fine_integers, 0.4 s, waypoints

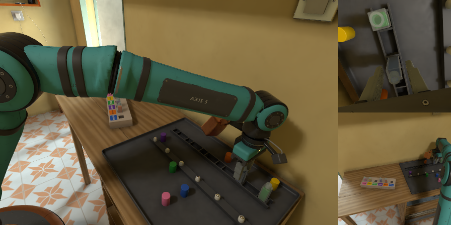R 757 -472 823, 0 0 -100, -100 10 0, 40. Camera 289 -605 1278, 60 61 -51, 73 -68 5
75713,-47222,82329,21100,-23274,-23,4019

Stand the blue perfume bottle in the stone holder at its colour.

75687,-47223,82288,21201,-23181,-43,2125
